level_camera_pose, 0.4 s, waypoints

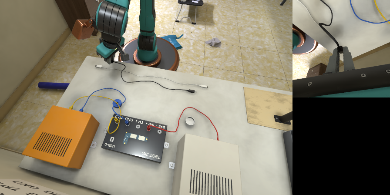R -167 467 463, -27 94 19, -58 0 -81, 11. Camera 607, -1 87 49, 100 1 0
R458617366473594519442500419011

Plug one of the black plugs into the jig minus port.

R490606350507599491419500442000
